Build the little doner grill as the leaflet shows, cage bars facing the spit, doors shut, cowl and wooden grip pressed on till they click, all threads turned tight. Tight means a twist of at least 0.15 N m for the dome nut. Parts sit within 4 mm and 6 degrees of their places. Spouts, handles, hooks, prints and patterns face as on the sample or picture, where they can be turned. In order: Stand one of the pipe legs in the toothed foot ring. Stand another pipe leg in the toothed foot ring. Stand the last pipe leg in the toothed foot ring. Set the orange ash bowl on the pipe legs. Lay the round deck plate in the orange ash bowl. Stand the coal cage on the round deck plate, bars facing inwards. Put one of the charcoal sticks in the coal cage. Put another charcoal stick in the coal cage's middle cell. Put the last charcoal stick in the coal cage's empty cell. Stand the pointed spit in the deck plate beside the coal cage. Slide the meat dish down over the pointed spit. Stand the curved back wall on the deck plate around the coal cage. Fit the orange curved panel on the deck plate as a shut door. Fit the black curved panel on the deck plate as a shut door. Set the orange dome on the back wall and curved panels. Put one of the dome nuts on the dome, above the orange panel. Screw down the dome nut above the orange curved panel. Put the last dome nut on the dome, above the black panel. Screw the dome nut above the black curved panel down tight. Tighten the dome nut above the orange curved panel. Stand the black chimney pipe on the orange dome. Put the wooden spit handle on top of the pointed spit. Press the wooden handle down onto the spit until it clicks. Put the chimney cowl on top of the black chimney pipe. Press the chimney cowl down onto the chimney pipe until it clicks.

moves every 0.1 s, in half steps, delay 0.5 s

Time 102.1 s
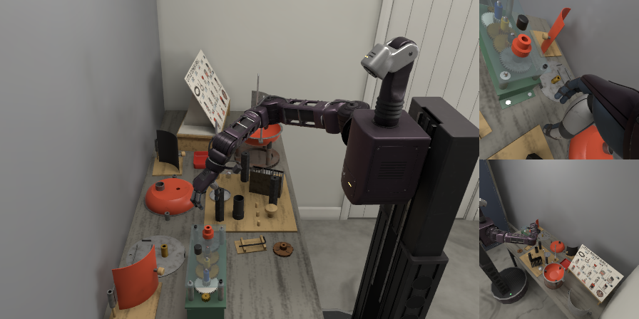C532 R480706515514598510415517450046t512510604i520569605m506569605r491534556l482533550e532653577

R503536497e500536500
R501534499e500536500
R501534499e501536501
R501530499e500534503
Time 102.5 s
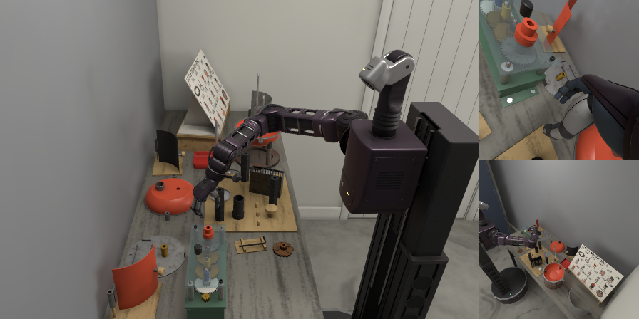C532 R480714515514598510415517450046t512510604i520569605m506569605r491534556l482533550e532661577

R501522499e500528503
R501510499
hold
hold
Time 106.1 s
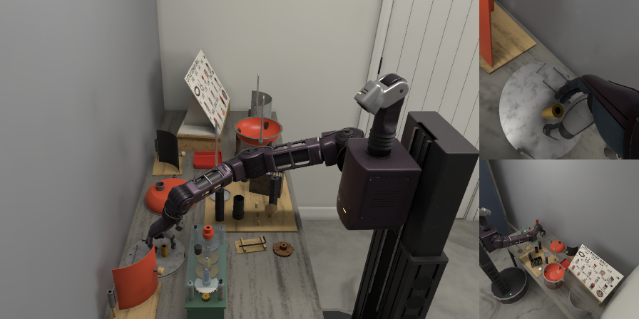C532 R446738495517598500402517498046t512510604i520569605m506569605r491534556l482533550e516680534

hold
R503500500
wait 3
Rt500505500i500495500m500495500
hold
Rt500505500i500495500m500495500
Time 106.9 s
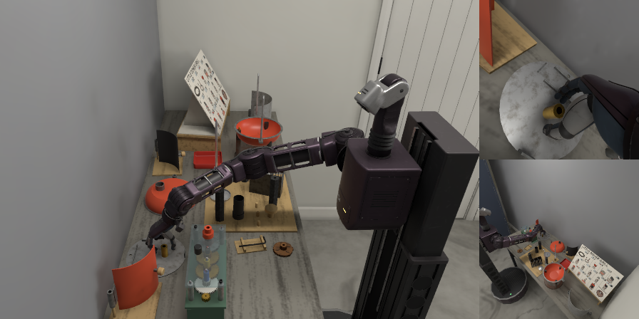C532 R446738495517598500402517498046t512510604i520569605m506569605r491534556l482533550e516680534

Rt500504500i500495500m500495500
Rt500504500i500495500m500495500
Rt500504500i500495500m500495500
Rt500504500i500495500m500495500
Rt500504500i500495500m500496500
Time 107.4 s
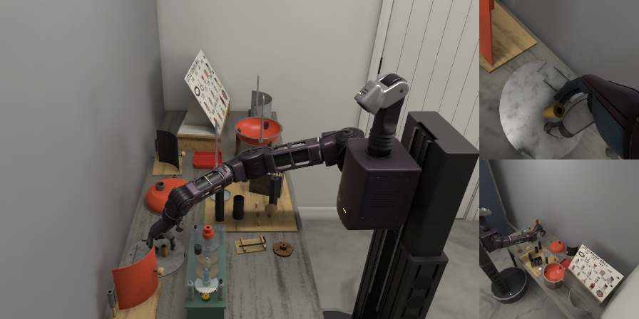C532 R446738495517598500402517498037t512514604i520564605m506564605r491534556l482533550e516680534

Rt500504500i500495500m500495500
Rt500504500i500495500m500495500
Rt500504500i500495500m500495500
Rt500501500i500499500m499500500
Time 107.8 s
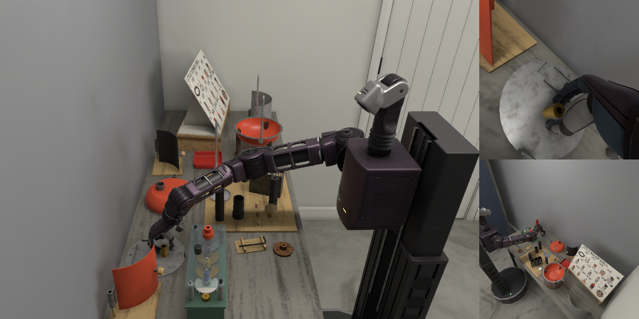C532 R446738495517598500402517498027t512519604i520558605m506558605r491534556l482533550e516680534

Rt501513496i498494497m499495497r500500499l500500499
Rt503525490i497488495m499489494r500500497l500500498
Rt504532485i497484493m499485492
R501498499l501500498
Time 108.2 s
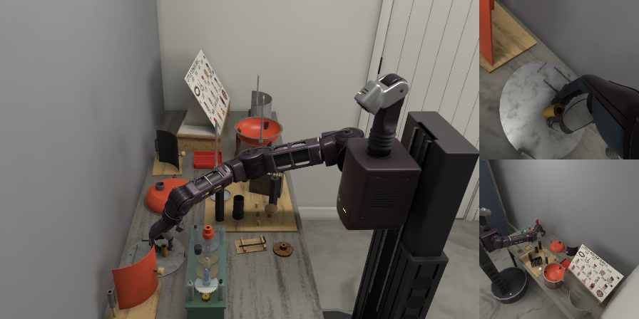C532 R446738495517599500402517498017t513523605i521553606m506553605r491534556l482533550e516680534

Ri498483494m500485493r500500498l501500498
Rr500500498
Rr500500498l500500498
Rt505523490i498487495m502490495r500500498l500500498
Rt504522492i497488496m502491496r500500498
Rt504525490i497487495m501489495r500500498l500500498
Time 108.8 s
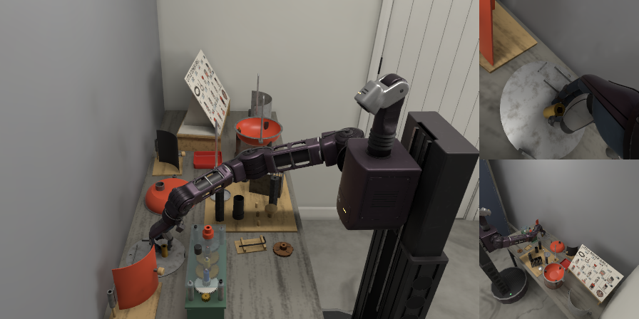C532 R446738495517599500402517498013t511525604i519552605m503551604r492533553l482533548e516681534

R503490497500500503500t503522491i497488495m500491496r500501498l500501498e497492508
R503484497501500507500e499488518
R504474499500500511500t504523491i497487495m499490495
R504466499499500516500t504526489i497485494m499488494r500501499l500501499
R504464499500500517500t505528487i497483493m499486493
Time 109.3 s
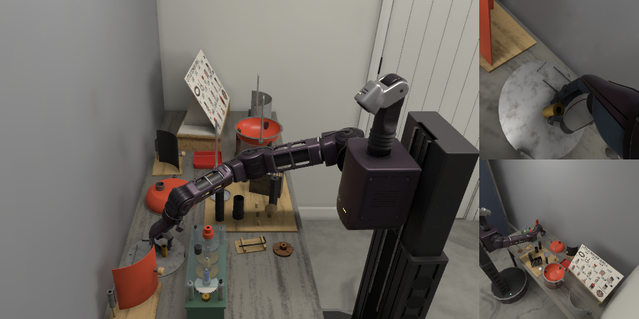C532 R446738495517599500401517498013t512525604i521551605m505551604r492533550l482533545e516680534

R504460499500500517500t505529487i498481492r500501499
R504460499500500517500r500501499
R504462499499500518500t505528487i495477490m501488495
R504466499500500517500t504527487i490473488m501494498r499501500
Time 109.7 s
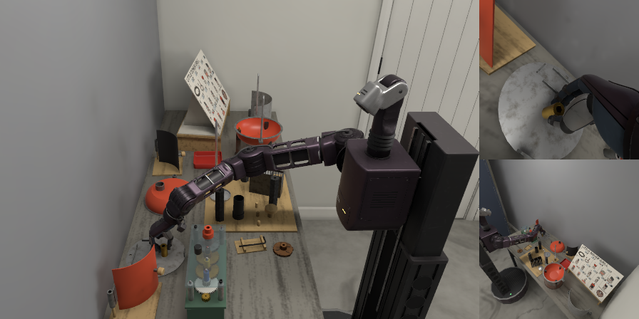C532 R446737495513599501401513498013t512526604i520552605m505551605r492534548l482534543e516679537

R506468497500500517500i489471486m501499501
R506466497500500517500t508523488i491474489
R506466497499498518500
R504466499499498518500
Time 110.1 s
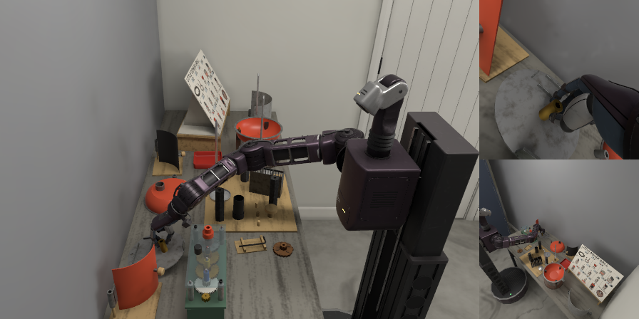C532 R446730495501600500400501498006t513530603i525554606m504543601r492535547l482535542e517677543

R506468500499500518500t509522488i491471487m500500501
R506468500499500518500e503492517
R506468497499500516500e503492514
R506472497499500513500e501494510
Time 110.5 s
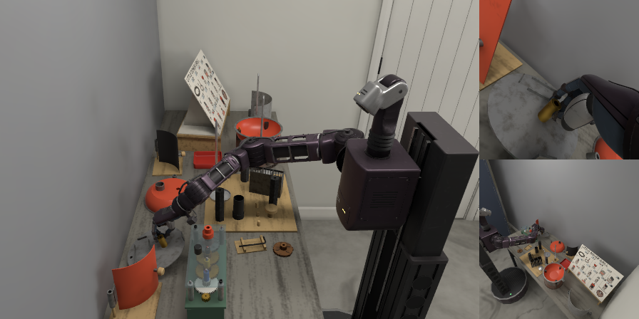C532 R446725495490599500401490498001t510534602i525555607m505540601r491536547l482535542e517677548

R504480499499500510500t509523488i494471487m500503501e501498507
R503488500e500498503
R503490497501500504500
hold
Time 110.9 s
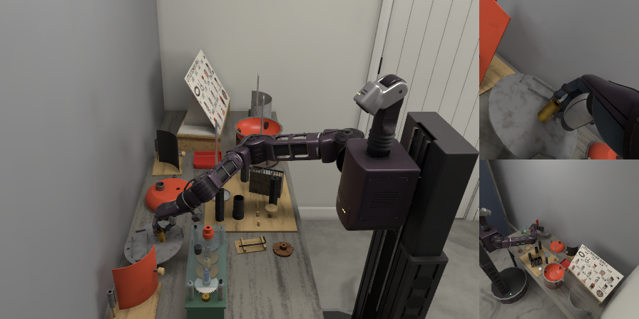C532 R446719495478598500403478497002t510534602i523557607m505539602r491536547l482535542e518676551

R503492497500500503500
hold
R504486499t504524488i496470488
R504474499
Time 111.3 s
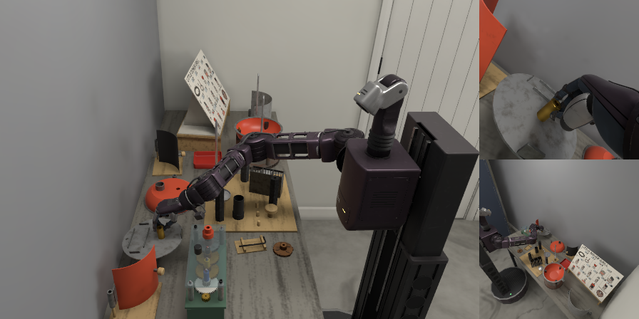C532 R446716495472596499404472498003t513533602i521558607m504539602r491536547l482535542e519675553

R504458499t503524488i496469486m501502501
R504442501i494467484
R507430507
R509416517500498503500i495471487e500458520
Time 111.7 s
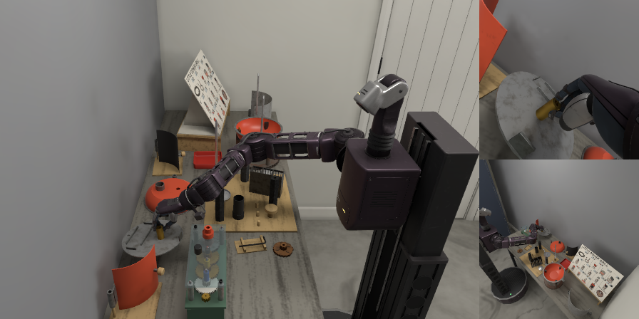C532 R446716495471596499404471498005t515532603i520558607m505541602r491536547l482535542e518675553

R513408530e509450537
R518400544500496503500i495470487m500502502e514450545
R524402558500496503500i495469486e523454557
R526410571500494503500
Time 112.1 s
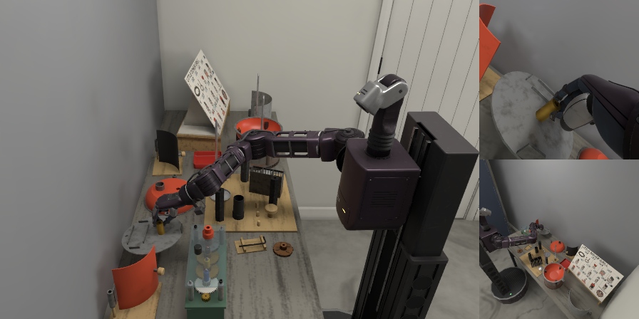C532 R446710495472596499404472497005t512532603i521557607m505542603r491536547l482535542e518672554

R530418581500494503500
R531422588500494503500
R534430590501494501500i496470487m500502500e552468569
R534436593501494501500e558476569
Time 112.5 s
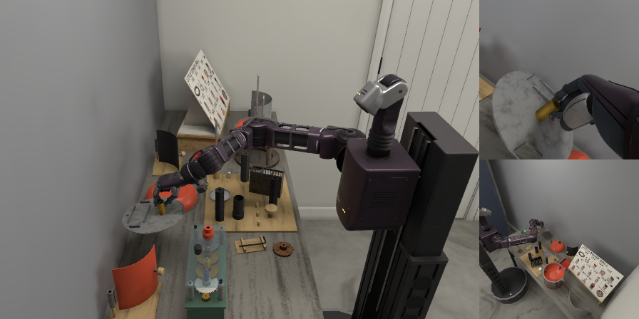C532 R448693501471596499404471496005t513532603i521557607m505542603r491536547l482535542e520663560

R536442595500494503500e561482563
R536446597500494503500e565490562
R536450600500494503500e568492556
R536450600500494503500e567492549
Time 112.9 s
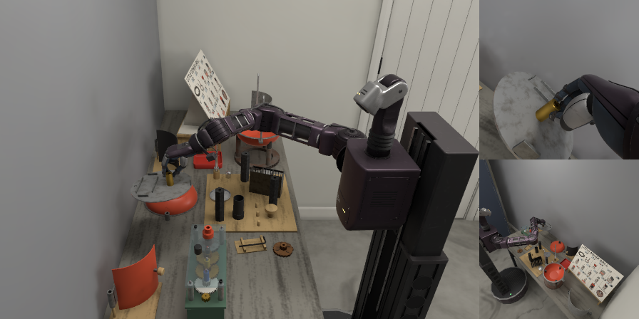C532 R453677517470595498405470492005t513531603i520557607m505542604r491536547l482535542e527656574

R537454602501494501500i496469486m501502502e568496545
R537454602501494501500
R537456599500494503500
R536460597500494503500t504524489i496470487m500502501
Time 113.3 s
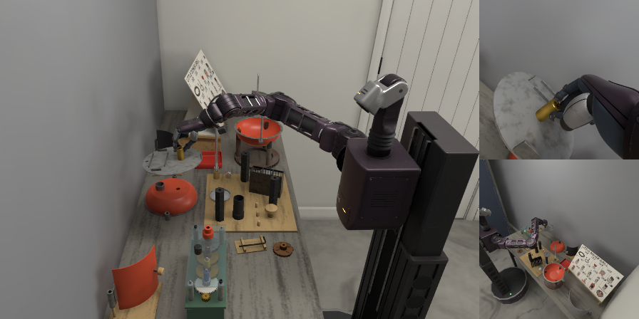C532 R459666537470595497406469488005t513531603i520557607m505542603r491536547l482535542e540653587

R533464589500494503500
R531466579500494503500i496469486
R527470566t504525488i495468485
R523474554500498503500
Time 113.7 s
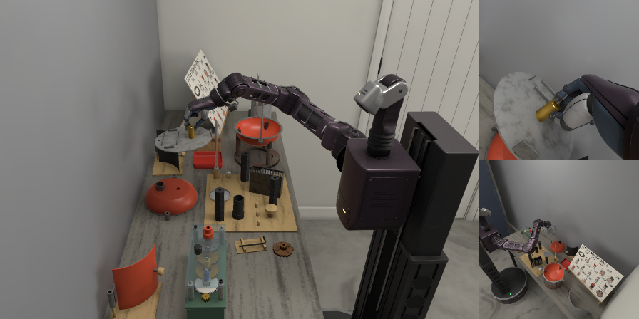C532 R466658558469595496406469483006t513531603i520557607m505542604r491536547l482535542e553652596

R517480540501498501500i495470486
R513484527
R510486516
R507490507t509524488m500500499
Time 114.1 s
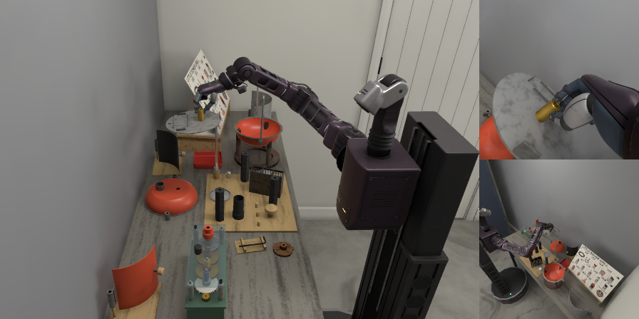C532 R472652577469595495407468479006t513531603i520557607m505542604r491536547l482535542e562652601

hold
hold
hold
hold
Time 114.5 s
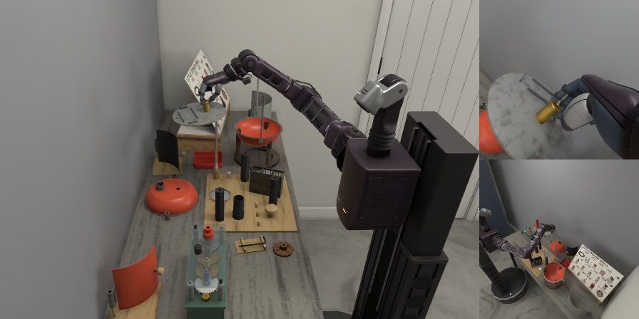C532 R475649586468595495408468477005t510532603i522555607m505543604r491536547l482535542e564652602

hold
R506492494
hold
Rt510524488
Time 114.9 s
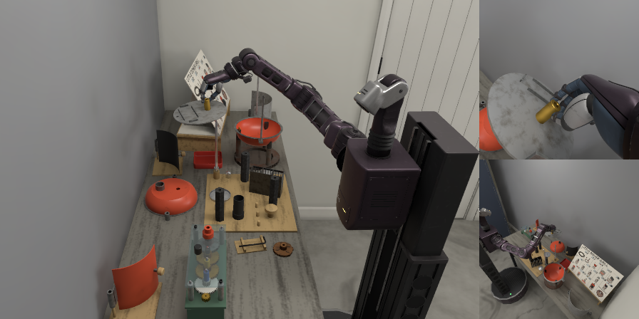C532 R476648588468595495408468478005t510532603i523555607m504543604r491536547l482535542e565652602

R504492496
hold
hold
R503492497499498501500 B502497495
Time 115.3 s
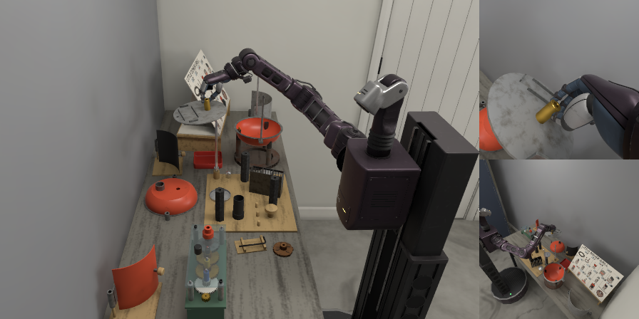C532 R476648587468595495408468478005t510532603i523555607m504543604r491536547l482535542e565652602

B506489482
Rt511524488 B512478464
B517468448
B520462439
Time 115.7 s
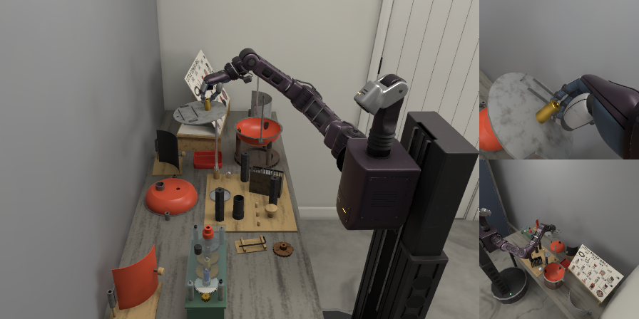C532 R476648587468595495408468478005t510532603i523555607m504543604r491536547l482535542e565652602

B520461439
B518465445
B514474458
B507487477
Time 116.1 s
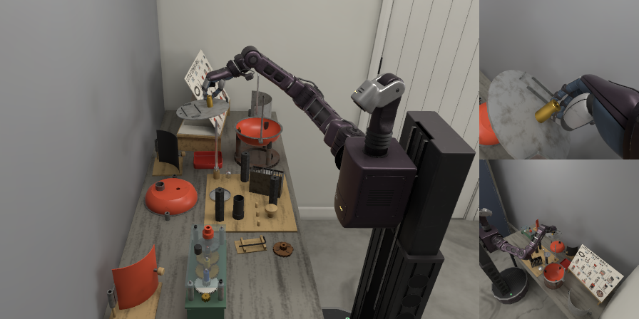C532 R478648596468595497407468481005t511532603i523555607m505544604r491536547l482535542e568652608

R504488484
hold
hold
hold
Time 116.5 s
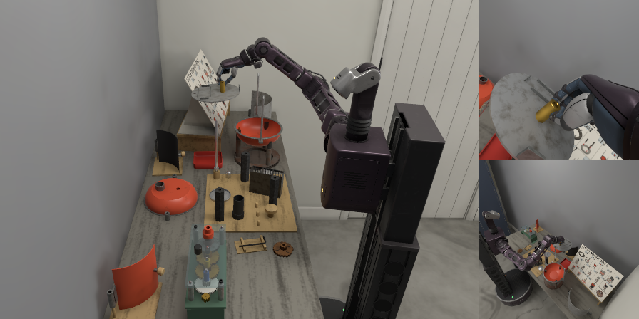C532 R490649635468595502405468498006t512531603i522556607m505543603r491536547l482535542e580652629

hold
hold
hold
hold
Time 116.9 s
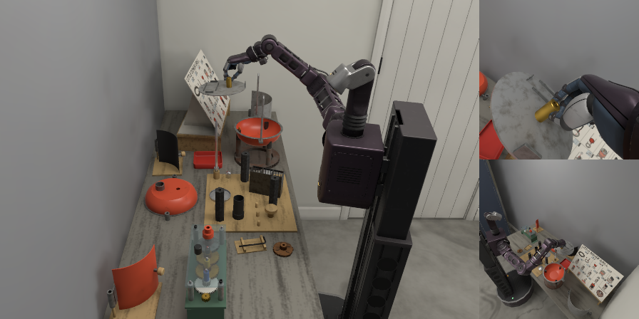C532 R494648642468595503405468501006t513531603i522556607m505543603r491536547l482535542e584652633

hold
hold
R511498500499496504500
R521504501499494504500
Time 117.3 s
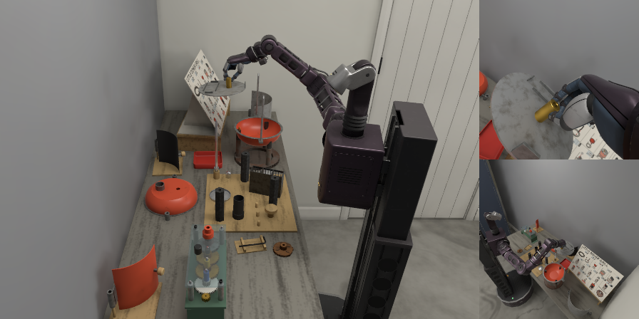C532 R494648642468595503405468502007t514530604i522556607m505543603r491536547l482535542e584652633

R534512503497492506500
R542522506497490506500t506526488i494470485m500499500
R552534510497490506500
R558544513499492504500
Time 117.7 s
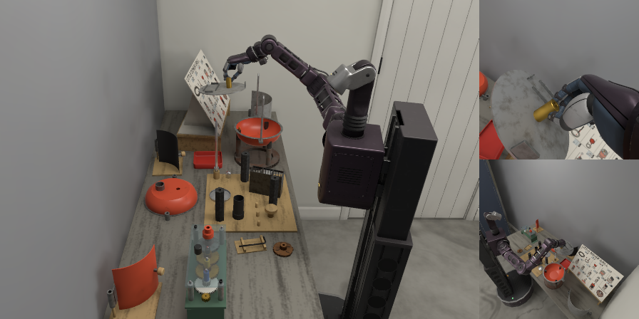C532 R494648642468595503405468501007t514530604i522556607m505543604r491536547l482535542e584652633

R565554514499494504500
R571562514500494503500
R575568515500494503500t506528487i494470485
R572568515500494503500
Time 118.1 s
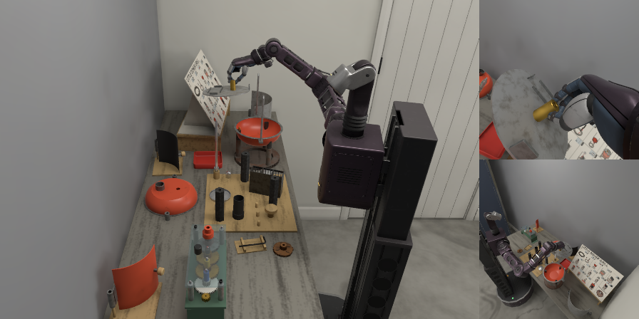C532 R499652643466594500406466497007t515529604i521555607m505543604r491536547l482535542e591654634

R569568515500494503500
R565566514500494503500e557516480
R555558510e542518483
R547550507500496503500
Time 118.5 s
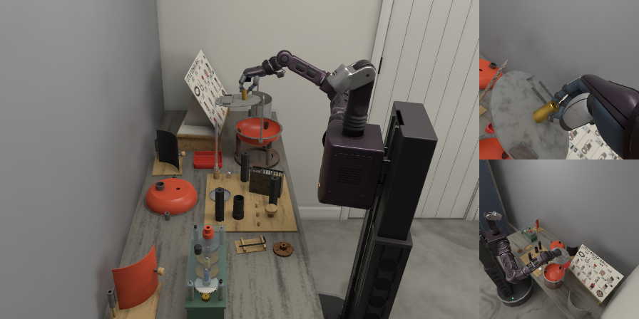C532 R511664647464593498407464492008t514528604i521555607m505543604r491536547l482535542e607657632

R537542506500494503500
R528534506501494504500
R518526501
R510518499501496501500
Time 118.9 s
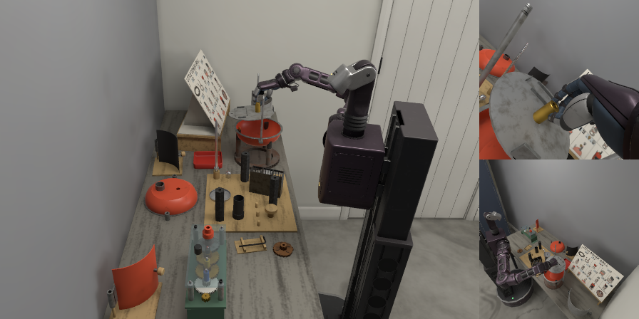C532 R526679650463593497408463488008t513529604i521555607m505543604r491536547l482535542e621658627

hold
R500498497
hold
hold
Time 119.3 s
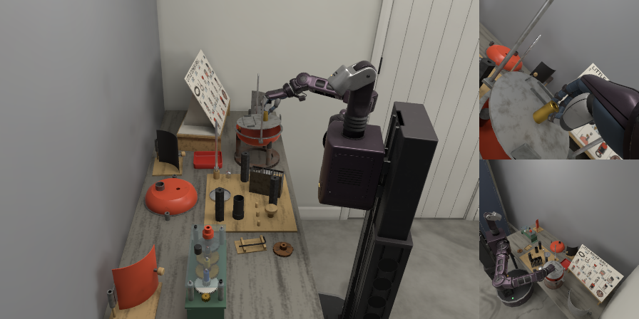C532 R533689652461592496409461485008t513529604i521555607m505543604r491536547l482535542e627661624

hold
hold
hold
R500492497
